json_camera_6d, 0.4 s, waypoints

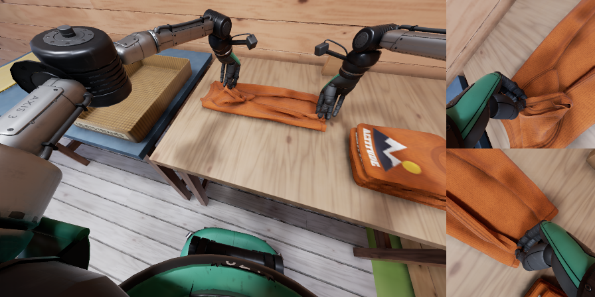R 339 -116 518, -16 92 35, 27 -30 91, 0, tips 16 47 120, 19 60 126, 4 53 123, -12 52 122, -28 54 109. L 29 -252 603, -9 72 69, -48 57 -66, 0, tips 17 -50 121, 22 -60 127, 4 -52 124, -13 -49 122, -28 -51 110. Base. Head 11 46. Camera 1219, -4 -54 -84
{"right": {"position": [0.339, -0.116, 0.518], "rotation": [-0.948, -0.243, 0.203, 0.273, -0.300, 0.914], "gripper": 0.000, "thumb": [0.016, 0.047, 0.120], "index": [0.019, 0.060, 0.126], "middle": [0.004, 0.053, 0.123], "ring": [-0.012, 0.052, 0.122], "little": [-0.028, 0.054, 0.109]}, "left": {"position": [0.029, -0.252, 0.603], "rotation": [0.872, 0.390, -0.295, -0.481, 0.575, -0.662], "gripper": 0.000, "thumb": [0.017, -0.050, 0.121], "index": [0.022, -0.060, 0.127], "middle": [0.004, -0.052, 0.124], "ring": [-0.013, -0.049, 0.122], "little": [-0.028, -0.051, 0.110]}, "base": [0.000, 0.000, 0.000], "head": [0.200, 0.801]}

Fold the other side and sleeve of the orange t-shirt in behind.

{"right": {"position": [0.341, -0.120, 0.523], "rotation": [-0.948, -0.243, 0.204, 0.273, -0.301, 0.914], "gripper": 0.000, "thumb": [0.019, 0.067, 0.110], "index": [0.019, 0.040, 0.118], "middle": [0.005, 0.049, 0.121], "ring": [-0.012, 0.051, 0.122], "little": [-0.028, 0.055, 0.109]}, "left": {"position": [0.031, -0.257, 0.606], "rotation": [0.871, 0.393, -0.295, -0.483, 0.578, -0.658], "gripper": 0.000, "thumb": [0.019, -0.070, 0.110], "index": [0.020, -0.037, 0.118], "middle": [0.004, -0.046, 0.121], "ring": [-0.013, -0.050, 0.122], "little": [-0.027, -0.052, 0.110]}, "base": [0.000, 0.000, 0.001], "head": [0.201, 0.800]}
